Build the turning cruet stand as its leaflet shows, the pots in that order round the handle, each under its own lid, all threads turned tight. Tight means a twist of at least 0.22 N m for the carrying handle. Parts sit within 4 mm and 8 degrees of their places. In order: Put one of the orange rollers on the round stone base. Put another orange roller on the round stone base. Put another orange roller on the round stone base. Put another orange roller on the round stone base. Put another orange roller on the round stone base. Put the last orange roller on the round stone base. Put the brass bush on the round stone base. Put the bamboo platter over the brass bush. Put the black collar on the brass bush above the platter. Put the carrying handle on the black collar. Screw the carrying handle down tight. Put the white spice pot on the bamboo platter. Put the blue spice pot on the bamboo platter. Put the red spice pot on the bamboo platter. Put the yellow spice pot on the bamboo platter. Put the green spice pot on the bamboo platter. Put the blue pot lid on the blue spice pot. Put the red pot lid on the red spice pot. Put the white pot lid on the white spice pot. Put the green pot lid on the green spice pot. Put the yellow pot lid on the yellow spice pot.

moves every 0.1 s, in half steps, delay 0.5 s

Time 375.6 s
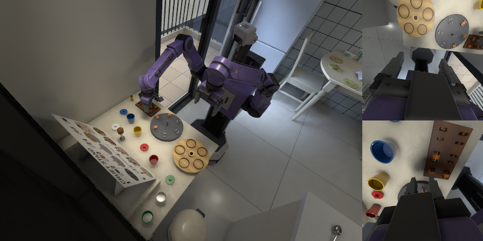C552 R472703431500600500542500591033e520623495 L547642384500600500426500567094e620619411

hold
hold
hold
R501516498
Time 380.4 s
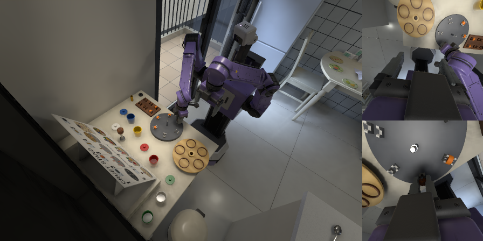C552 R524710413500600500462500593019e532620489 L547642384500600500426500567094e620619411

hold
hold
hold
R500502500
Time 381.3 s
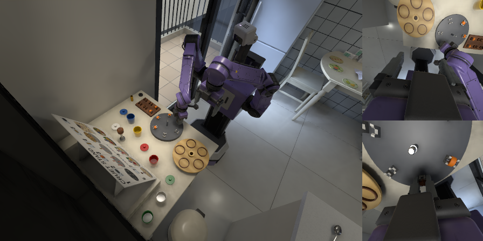C552 R524713413500600500462500593019e532620488 L547642384500600500426500567094e620619411

R502478501
R496458505500504500500
R472444521500522500500
R445444542500544500503
R413454567500568500500e503480558
R393468585500586500500e502482559
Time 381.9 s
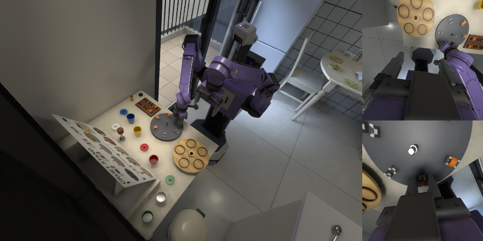C552 R524713413500600500462500593030e532620488 L547642384500600500426500567094e620619411

R379482594500596500500e501486554
R374494597500600500500e502490544
R375506596500600500500e499494531
R381516593503594500500e496498517
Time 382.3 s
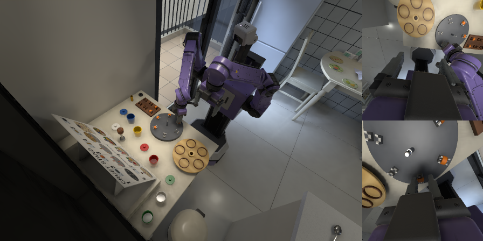C552 R520705417500600500475500597033e533617494 L548642384500600500426500567094e620619411

R406526575503576500500
R434532552502552501500
R464528530502530501500
hold
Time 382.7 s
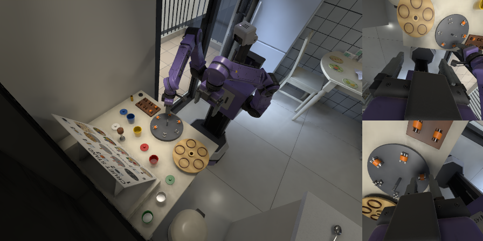C552 R501702430500600499524501597033e532615502 L547642384500600500426500567094e620619411

hold
hold
hold
hold
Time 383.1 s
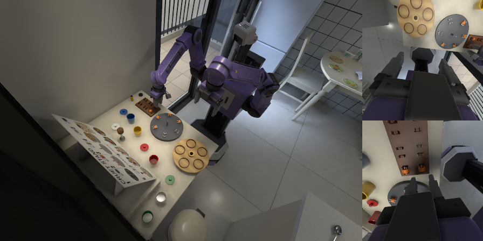C552 R487706441501600500559500581033e531616503 L547642384500600500426500567094e620619411

R500516500
R499532502
R499542502
R499542502
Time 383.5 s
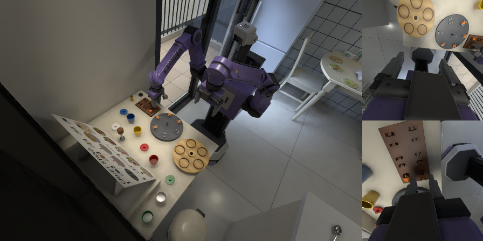C552 R486708442500600500563500578033e531616502 L547642384500600500426500567094e620619411

R500534500
R500524500499498502500
hold
R500506500499500502467
R500502500500500500500
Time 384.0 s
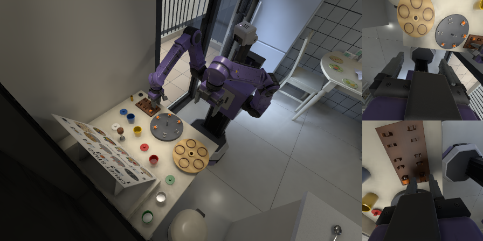C552 R485712442500600500562499578033e530617500 L547642384500600500426500567094e620619411

hold
hold
hold
R500492500
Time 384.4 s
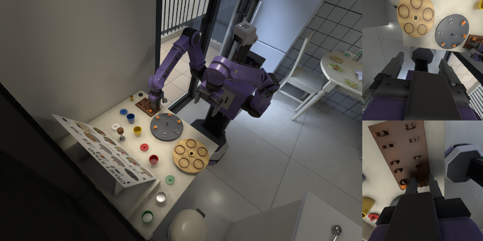C552 R485716442500600500562500579033e529617499 L547642384500600500426500567094e620619411

R500482500
R500462500
R501444496500496500500
R506430481500480500500e506494521
R513426461500458500500
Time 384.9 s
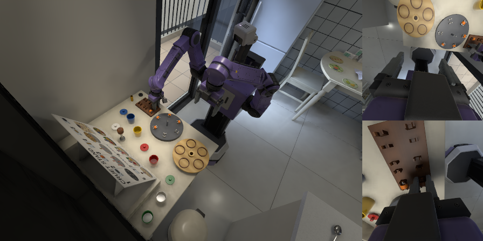C552 R485716442500600500562500578019e529617499 L547642384500600500426500567094e620619411

R519434438500434500500
R525446422500416500500
R528458413500406500500
R529468409500400500500
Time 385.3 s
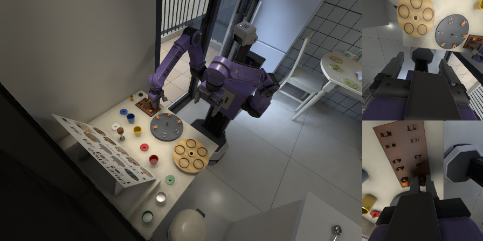C552 R485710442500600500561500579019e531616502 L547642384500600500426500567094e620619411

R530476407500400500500
R530482407498398499500e458534453
R528488406498398499500e459538449
R528492406498398499500e463542445
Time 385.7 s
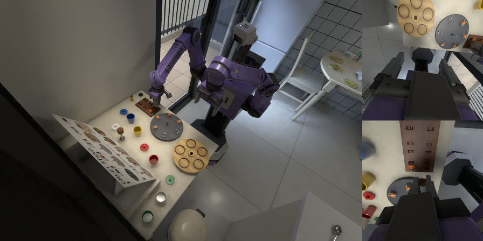C552 R488700433500600500531500595019e528617500 L547642384500600500426500567094e620619411

R528498406500400500500e470546437
R530502407500400500500e477550432
R530510407499400502500
R530520407497400500500
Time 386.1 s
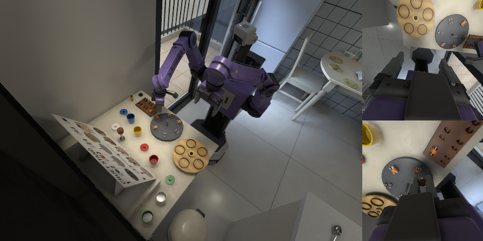C552 R493696419500600501478499597019e522622493 L547642384500600500426500567094e620619411

R529536409497402500500
R528552413498408499500
R522560435500430500500
R514560459500454500500
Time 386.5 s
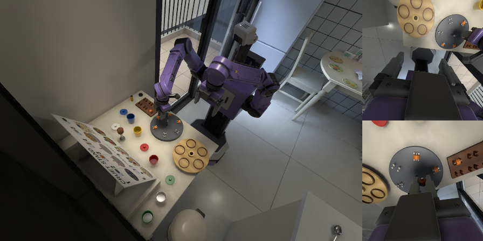C552 R498696404500600501430499572019e518630483 L547642384500600500426500567094e621619411

R507544480
R504526493
hold
hold
